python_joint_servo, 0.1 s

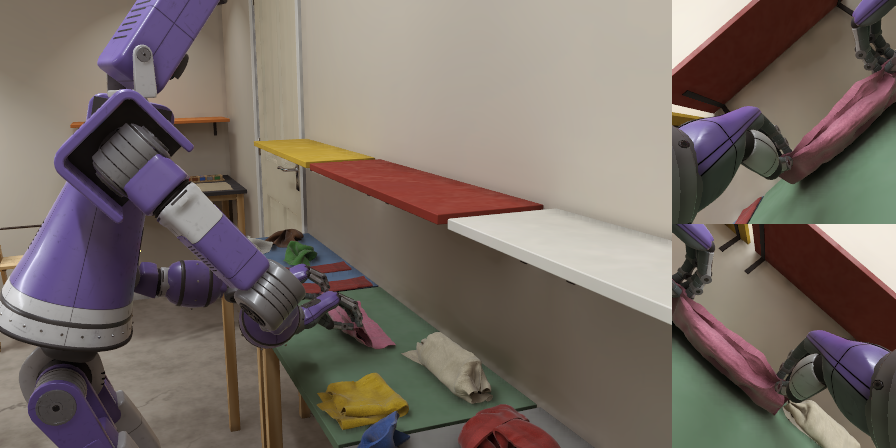R joints 60 14 -105 83 -51 -80 108, 492 40 59, 78 1 -62, 61 19 77, 0, tips 16 41 123, 21 56 125, 4 55 124, -13 51 122. L joints 4 14 3 92 -31 12 37, 491 254 58, 78 0 -62, -61 19 -77, 0, tips 16 -42 122, 21 -56 124, 4 -56 124, -13 -53 122. Torso joints 491. Base. Camera 17 -1287 605, 31 93 -22, 95 -32 -2
right.servo_j([1.052, 0.253, -1.836, 1.444, -0.887, -1.395, 1.885])
right.gripper.move(0.000)
right.move_thumb(0.016, 0.041, 0.123)
right.move_index(0.021, 0.056, 0.125)
right.move_middle(0.004, 0.055, 0.124)
right.move_ring(-0.013, 0.051, 0.122)
left.servo_j([0.076, 0.245, 0.053, 1.610, -0.548, 0.218, 0.638])
left.gripper.move(0.000)
left.move_thumb(0.016, -0.042, 0.122)
left.move_index(0.021, -0.056, 0.124)
left.move_middle(0.004, -0.056, 0.124)
left.move_ring(-0.013, -0.053, 0.122)
torso.move(0.491)
base.move(0.000, 0.000, 0.000)

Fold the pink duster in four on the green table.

right.servo_j([1.012, 0.244, -1.851, 1.425, -0.928, -1.422, 1.902])
right.move_thumb(0.016, 0.047, 0.121)
right.move_index(0.021, 0.050, 0.123)
right.move_middle(0.004, 0.054, 0.124)
left.servo_j([0.042, 0.200, 0.095, 1.589, -0.550, 0.295, 0.598])
left.move_thumb(0.016, -0.045, 0.121)
left.move_index(0.021, -0.053, 0.123)
